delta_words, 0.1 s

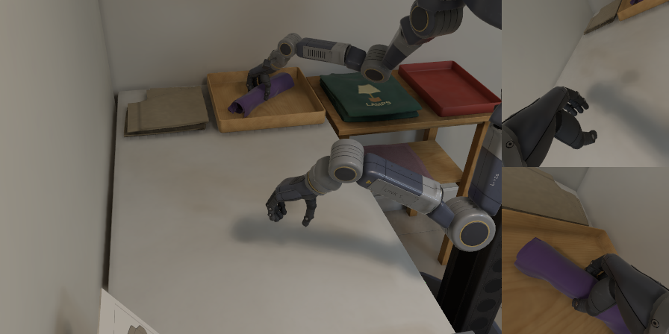R 31 877 1691, 0 100 0, -82 0 57, 40, tips 17 14 125, 21 70 126, 4 68 125, -13 67 122, -28 64 109. L 102 791 918, 0 100 0, 84 0 -54, 45, tips 15 -17 125, 21 -77 125, 4 -77 125, -13 -77 122, -28 -80 109. Base. Camera 912, 0 58 82, 100 0 0

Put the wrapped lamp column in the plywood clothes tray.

R right 6 down 6 near 4 tipaway 0 close 15t500522496i499489497m500494498r500497500l500499500 L right 0 close 1t500500500i500500500m500500500r500500500l500500500
